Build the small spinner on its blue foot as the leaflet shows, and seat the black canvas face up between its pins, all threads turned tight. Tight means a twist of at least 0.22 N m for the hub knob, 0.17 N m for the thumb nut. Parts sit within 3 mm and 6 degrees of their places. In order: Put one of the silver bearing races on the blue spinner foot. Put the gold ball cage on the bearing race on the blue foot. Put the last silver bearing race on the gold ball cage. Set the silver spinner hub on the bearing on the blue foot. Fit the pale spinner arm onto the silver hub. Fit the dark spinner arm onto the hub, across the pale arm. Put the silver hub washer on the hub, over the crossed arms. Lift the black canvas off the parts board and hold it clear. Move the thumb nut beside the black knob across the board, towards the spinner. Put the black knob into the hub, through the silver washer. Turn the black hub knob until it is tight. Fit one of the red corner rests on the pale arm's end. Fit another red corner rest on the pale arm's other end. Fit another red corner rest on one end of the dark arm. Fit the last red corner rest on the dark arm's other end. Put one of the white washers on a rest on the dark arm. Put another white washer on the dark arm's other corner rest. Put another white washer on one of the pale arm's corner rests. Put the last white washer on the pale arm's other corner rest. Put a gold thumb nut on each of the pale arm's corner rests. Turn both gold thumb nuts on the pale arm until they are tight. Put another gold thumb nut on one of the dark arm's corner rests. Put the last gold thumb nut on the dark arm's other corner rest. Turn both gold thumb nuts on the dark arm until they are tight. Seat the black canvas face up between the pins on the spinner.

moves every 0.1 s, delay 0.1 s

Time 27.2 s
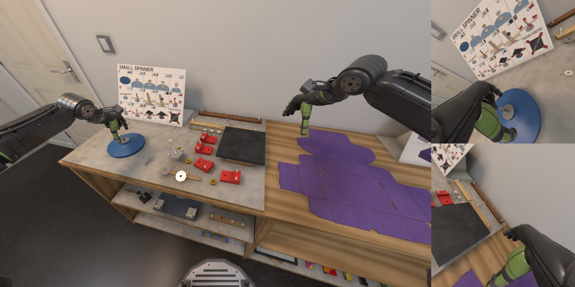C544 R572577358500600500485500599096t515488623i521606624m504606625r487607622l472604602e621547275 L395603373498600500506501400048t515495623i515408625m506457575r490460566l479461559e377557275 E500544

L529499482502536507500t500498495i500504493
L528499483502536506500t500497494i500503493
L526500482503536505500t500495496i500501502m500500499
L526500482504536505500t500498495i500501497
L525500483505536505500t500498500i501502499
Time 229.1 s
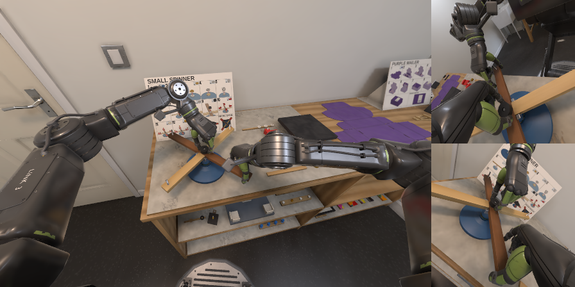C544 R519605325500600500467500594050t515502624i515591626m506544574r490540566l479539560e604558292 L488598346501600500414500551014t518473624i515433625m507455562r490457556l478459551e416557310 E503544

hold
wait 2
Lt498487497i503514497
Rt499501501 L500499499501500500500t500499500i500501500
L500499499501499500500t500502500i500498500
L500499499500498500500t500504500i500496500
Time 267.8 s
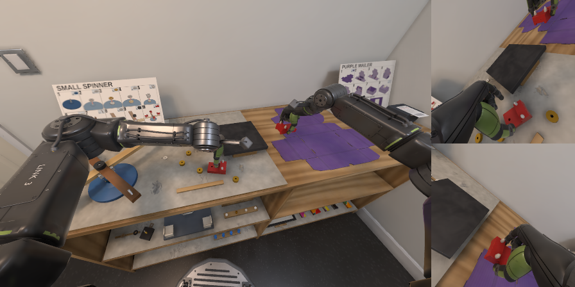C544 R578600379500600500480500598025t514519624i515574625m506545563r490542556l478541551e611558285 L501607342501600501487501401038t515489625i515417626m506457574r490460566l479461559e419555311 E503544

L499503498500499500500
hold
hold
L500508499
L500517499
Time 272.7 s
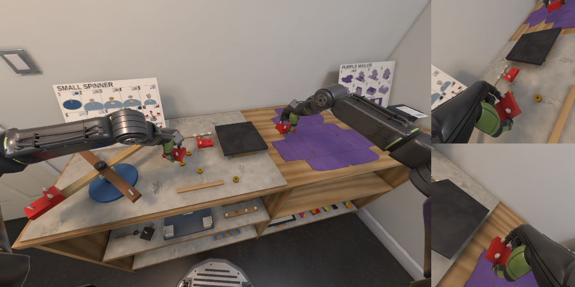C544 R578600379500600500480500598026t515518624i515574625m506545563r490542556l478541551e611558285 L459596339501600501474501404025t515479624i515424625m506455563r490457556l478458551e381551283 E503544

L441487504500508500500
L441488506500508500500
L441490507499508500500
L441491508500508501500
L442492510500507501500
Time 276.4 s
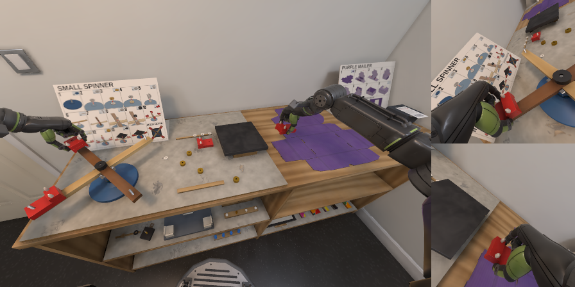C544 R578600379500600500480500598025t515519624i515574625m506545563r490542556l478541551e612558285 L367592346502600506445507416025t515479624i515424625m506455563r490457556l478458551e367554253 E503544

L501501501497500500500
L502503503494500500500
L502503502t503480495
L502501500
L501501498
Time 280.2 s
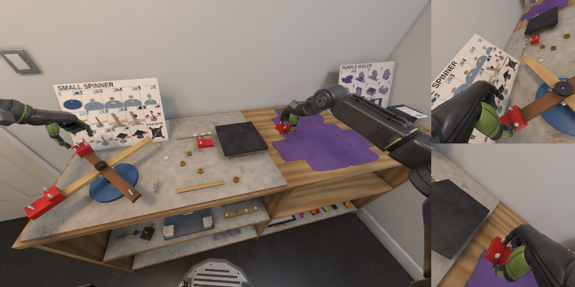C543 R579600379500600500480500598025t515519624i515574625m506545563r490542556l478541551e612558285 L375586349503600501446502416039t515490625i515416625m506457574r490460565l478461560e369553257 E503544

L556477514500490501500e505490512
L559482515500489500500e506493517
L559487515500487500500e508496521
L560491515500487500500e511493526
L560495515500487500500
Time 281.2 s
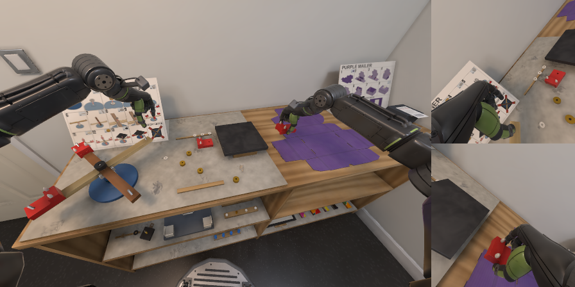C544 R578601379500600500480500598025t515519624i515574625m506545563r490542556l478541551e611558285 L438578367501600500490500400039t515490625i515416625m506457574r490460566l478461560e382545284 E503544

L557515514501487500500
L557519514501487500500
L554524513500488500500
L550530513500489500500
L544536511500491500500
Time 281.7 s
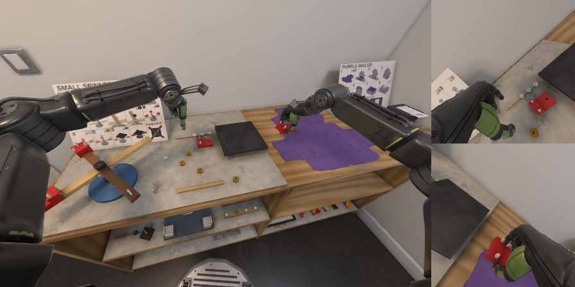C544 R578600379500600500480500598025t515519624i515574625m506545563r490542556l478541551e611558285 L468588375500600500514500401039t515490625i515416625m506457574r490460566l478461560e405544304 E503544

L536541509500494500500e538517516
L525539506501496500500e528517510
L514531503e518515506
L506521500
L501508500
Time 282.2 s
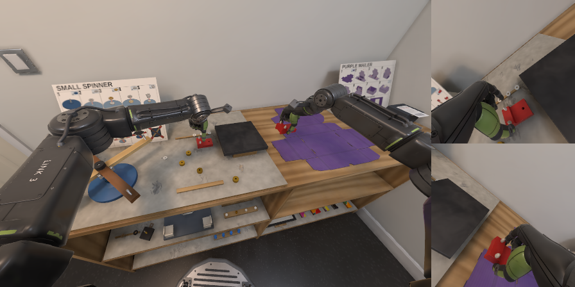C544 R578600379500600500480500598025t515519624i515574625m506545563r490542556l478541551e611558285 L483608379500600500522500403039t515490625i515416625m506457574r490460566l478461560e424553312 E503544

hold
hold
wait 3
L497499499
hold
hold
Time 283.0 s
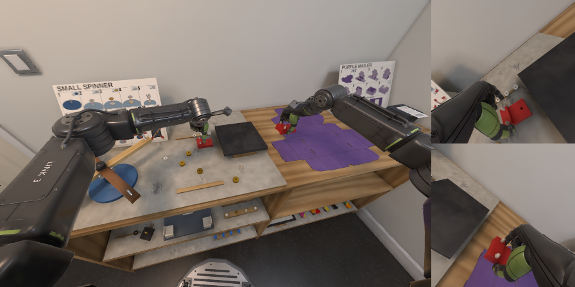C544 R578601379500600500480500598025t515519624i515574625m506545563r490542556l478541551e611558285 L483610380500600501522501403039t515490625i515416625m506457574r490460566l478461560e424554313 E503544

hold
L498508499
L498517499
L498520499
L499518499
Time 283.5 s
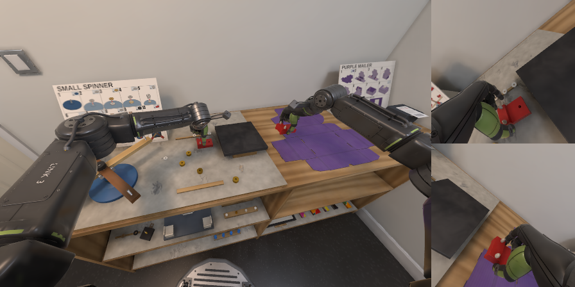C544 R578601379500600500480500598025t515519624i515574625m506545563r490542556l478541551e611558285 L483615380500600501522501403039t515490625i515416625m506457574r490460566l478461560e424556313 E503544

L499515498
L498511499
L498508499
L499506498
L499503499
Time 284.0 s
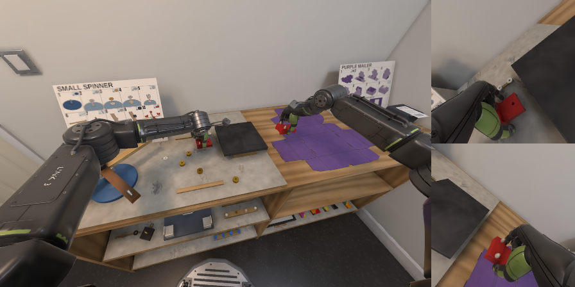C544 R578601379500600500480500598025t515519624i515574625m506545563r490542556l478541551e611558285 L483622380500600501522501403039t515490625i515416625m506457574r490460566l478461560e425560313 E503544

hold
hold
Lt500496500i500505500
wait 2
Lt500496500i500505500
Li500505500
Lt500496500i500505500
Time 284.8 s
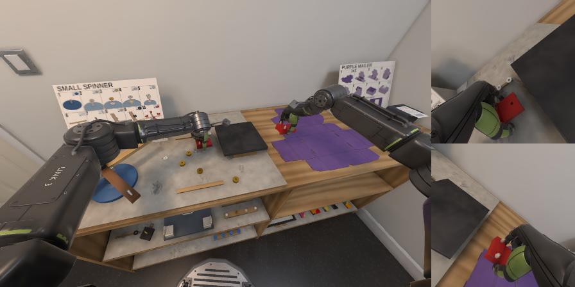C544 R578601379500600500480500598025t515519624i515574625m506545563r490542556l478541551e611558285 L483622380500600501522501403034t514488625i515421625m506457574r490460566l478461560e425561313 E503544

Lt501496500i501505500
Lt501496500i501506500
Lt500495500i500506500
Lt500499500i500503500
Lt501493499i501508499m500500499l500499499
Lt501485498i502515497m500500497r500500497l501500497
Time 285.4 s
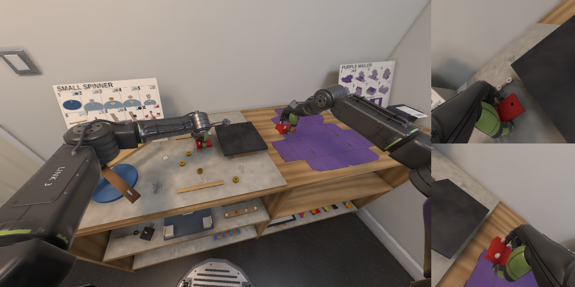C544 R578601379500600500480500598025t515519624i515574625m506545563r490542556l478541551e611558285 L483622380500600501522501403027t515483625i515425626m506457574r490460566l478461560e425561312 E503544

Lt502479496i503521495
Lm500500497r500500497l501499497
L499498499t501479495i502522494m500500497r500500497l501499497
L499494499m500500497
L499486499m500500497r500500497l500500498
L499478499e500487501
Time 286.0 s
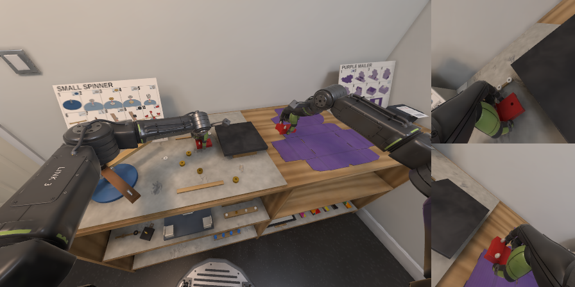C544 R578601379500600500480500598025t515519624i515574625m506545563r490542556l478541551e611558285 L483621379500600501522501403025t515482624i515427625m506457569r490460561l479460555e425561312 E503544

L499476499m500500497r500499497l500500498
L499481499
L499487499i503521495m500500497l500499498
hold
Lm500499498r499499499
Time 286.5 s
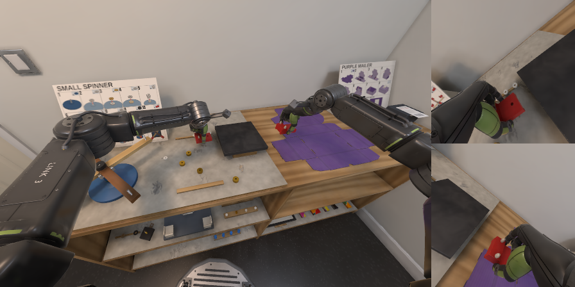C544 R578600379500600500480500598025t515519624i515574625m506545563r490542556l478541551e611558285 L483612380500600501522501403025t515482624i514427625m506457565r490459558l479460552e424555312 E503544

hold
hold
Lm500499500r500499499l500499499
L500496499
L499482499
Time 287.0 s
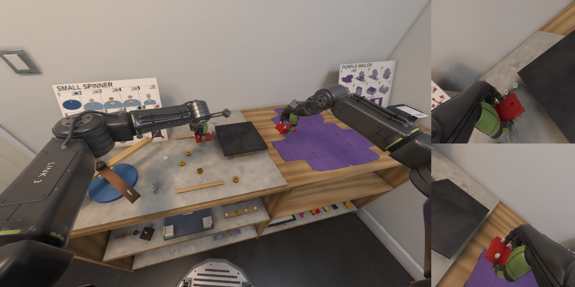C544 R578600379500600500480500598025t515519624i515574625m506545563r490542556l478541551e611558285 L483611379500600501522501403026t515482624i515427625m506455563r490458556l478459551e424555312 E503544

L499465499
L499451499
L499445499e503474499
L499453499e503475498
L499467499
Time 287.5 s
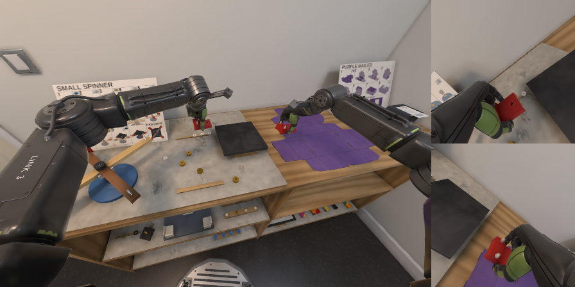C544 R578600379500600500480500598025t515519624i515574625m506545563r490542556l478541551e611558285 L483590379500600501522501403026t515482624i515427625m506455563r490458556l478458551e423546312 E503544

L499484499
L499494499
hold
hold
hold
B500500507
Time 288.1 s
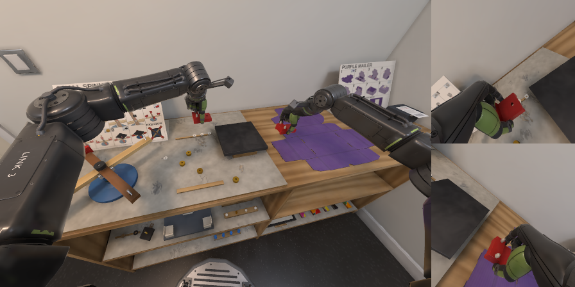C544 R578601379500600500480500598025t515519624i515574625m506545563r490542556l478541551e611558285 L483584379500600501522501403026t515482624i515427625m506455563r490458556l478458551e424541311 E503544

B500500520
B500500536
B500501548
B500501558
L498499499500500499500 B500501566
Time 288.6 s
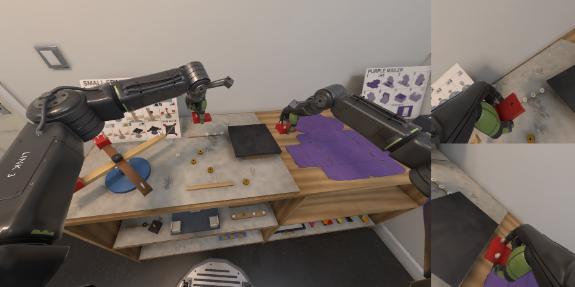C544 R578601379500600500480500598025t515519624i515574625m506545563r490542556l478541551e612558282 L483584379500600501522501403026t515482624i515427625m506455563r490458556l478458551e426542313 E503544

B500501571
B500501572
B500501570
B501501566
B501501559
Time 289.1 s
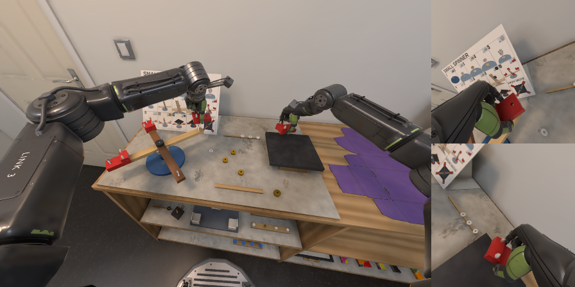C544 R578601379500600500480500598025t515519624i515574625m506545563r490542556l478541551e613558282 L483584379501600501522500403026t515482624i515427625m506455563r490458556l478458551e426542313 E503544

B500500550
B500500537
B500500523
B500500510
hold
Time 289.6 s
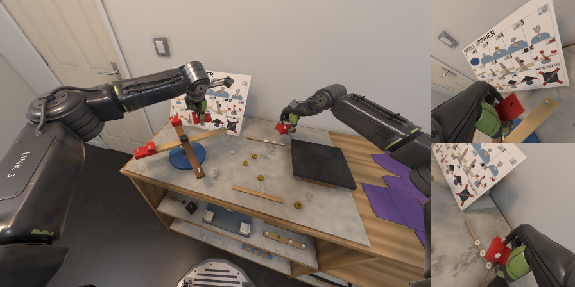C544 R578600379500600500480500598025t515519624i515574625m506545563r490542556l478541551e612558284 L483584379501600501522500403026t515482624i515427625m506455563r490458556l478458551e424542312 E503544

Lt500479496r500499500
hold
hold
hold
R484490499500499500500 L494495489500504500500
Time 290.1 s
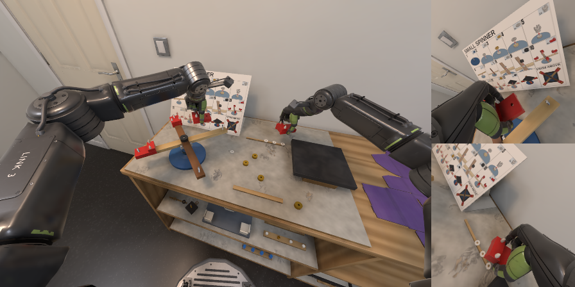C544 R578601379500600500480500598025t515519624i515574625m506545563r490542556l478541551e611558285 L483584379501600501522500403026t513482624i515427625m506455563r490457556l478458551e424542311 E503544

R469481500500497500500 L489492478500509500500
R454475500500495499500 L483490470500514500500
R446475500500495499500 L481490466500517500500
R442477501500494500500 L481491463500520499500
R442480501500493500500e470488522 L481493463500522499500e460502477
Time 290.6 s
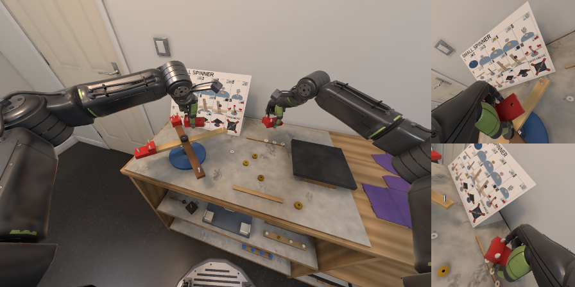C544 R558591380500600500473500596025t515519624i515574625m506545563r490542556l478541551e605555291 L476580366500600501500501400026t513482624i515427625m506455563r490457556l478458551e410541306 E503544

R442484501500493499500e467488522 L481497463499522500500e462503475
R442488501500494499500e464491521 L482499463499521500500e466507475
R444495501500495500500e463495519 L483503465499518500500e469508475
R449500501500496500500e465499516 L484507469500515500500t503479496
R460504500500497500500e472501511 L489508476500509500500
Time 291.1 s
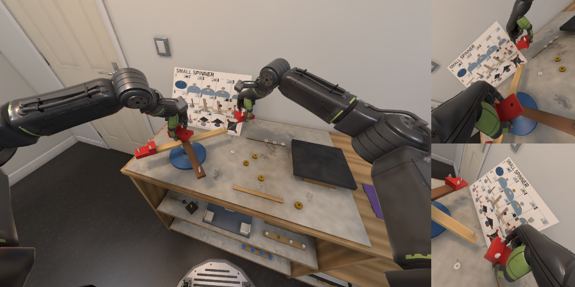C544 R527585381501600499462501593025t515519624i515574625m506545563r490542556l478541551e587550302 L467581347501600501463501407026t513482624i515427625m506455563r490457556l478458551e390544293 E503544

R472507499 L494508483
R488506499 L498506491499501500500
R498500499
hold
L501498499
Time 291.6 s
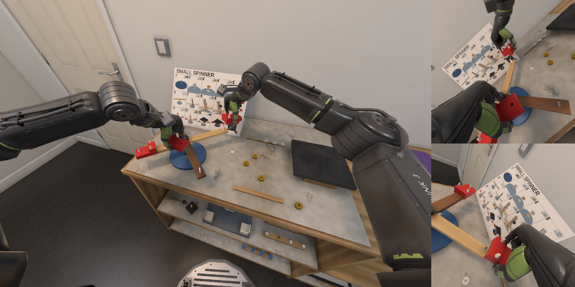C544 R516588382502600499460501592025t515519624i515574625m506545563r490542556l478541551e578551306 L464585341501600500457501410026t514482624i515427625m506455563r490457556l478458551e384547286 E503544

hold
hold
hold
R502499499 L502499499
hold
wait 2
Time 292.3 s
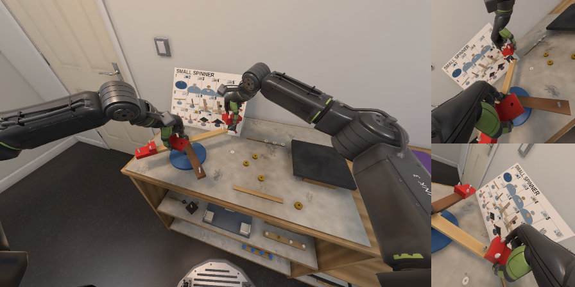C544 R516588382501600499460501592025t515519624i515574625m506545563r490542556l478541551e578551306 L464584341501600500457501410026t514482624i515427625m506455563r490457556l478458551e384547287 E503544

R492500495
R482501492
R476504491500500501500
R476506492
R480506493
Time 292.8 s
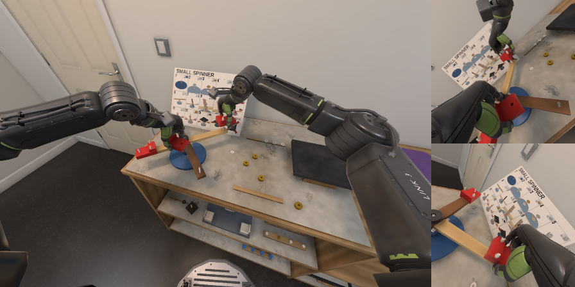C544 R509590379501600499460501592025t515519624i515574625m506545563r490542556l478541551e576551307 L464585341501600500457501410026t514482624i515427625m506455563r490457556l478458551e384547287 E503544

R487505494
R493505496
R497505498
hold
R500500498
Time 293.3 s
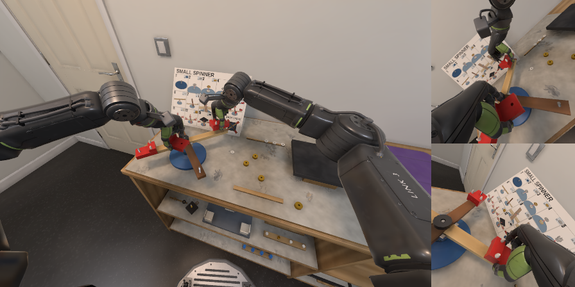C544 R503593378501600499460501592025t515519624i515574625m506545563r490542556l478541551e572553308 L464585341501600500457501410026t514482624i515427625m506455563r490457556l478458551e385547287 E503544

hold
hold
R501501499500501500500
R501502499
R500502498
